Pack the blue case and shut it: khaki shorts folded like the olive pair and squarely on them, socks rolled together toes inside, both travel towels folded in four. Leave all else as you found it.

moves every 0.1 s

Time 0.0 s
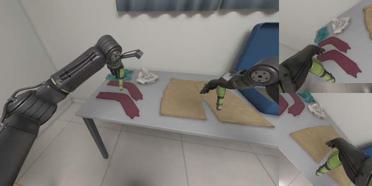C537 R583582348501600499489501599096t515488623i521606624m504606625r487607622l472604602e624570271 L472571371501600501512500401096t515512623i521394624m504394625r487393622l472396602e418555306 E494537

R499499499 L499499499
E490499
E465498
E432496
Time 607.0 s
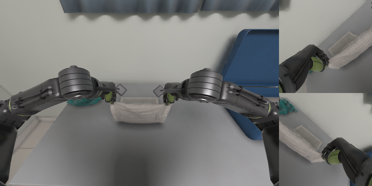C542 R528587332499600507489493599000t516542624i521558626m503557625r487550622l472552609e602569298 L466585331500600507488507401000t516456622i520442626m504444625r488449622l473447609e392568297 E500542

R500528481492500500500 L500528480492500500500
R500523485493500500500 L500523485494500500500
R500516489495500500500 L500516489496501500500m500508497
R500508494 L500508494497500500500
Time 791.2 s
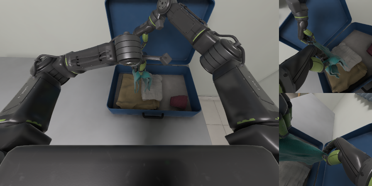C558 R499594383499600500401499517003t515542623i521560626m504561627r487552622l473554609e561557320 L500592338502600504480504402002t517460623i521442626m503442626r487449621l473447610e421568315 E500559

R524509498 L523513499500500497500
R526511498 L525515499500500497500
R524512498 L523516499500500497500
R522513499 L522518498501500496500
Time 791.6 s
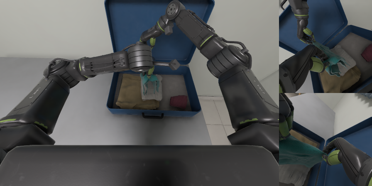C558 R509600383499600500401499517003t515542623i521560626m504561627r487552622l473554609e569561318 L509599339506600504480505402002t517460623i521442626m503442626r487449621l473447610e427573315 E500559

R521514499 L521518498501500496500
R521514499 L521519498500500496500
R520515499 L520519498500500496500
R518517499 L514522499500500495500e504512496
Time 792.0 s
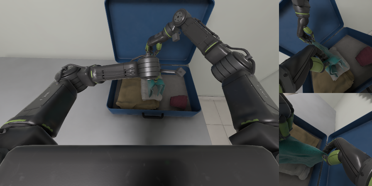C558 R517606383499600500401499516003t515542623i521560626m504561627r487552622l473554609e574565316 L518606339511599504481506402002t518460623i521442626m503442626r487449621l473447610e433579314 E500559

R514519499 L507523499500500495500
R506521500 L496523498500500495500
R498522499501501500500e498508499 L487521498500500495500
R489518498502501500500 L479516498500500496500
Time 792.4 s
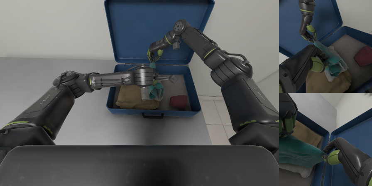C558 R520617383499600500401499517003t515542623i521560626m504561627r487552622l473554609e576569314 L516617339518598504481508402002t518460623i521442626m503442626r487449621l473447610e428585311 E500559

R484513499503501500500 L473510498500500495500
R477509498503501500500 L470507497500500494500
R474506498503502500500 L470506498500500494500
R473503498504502500500 L470505498500499493500
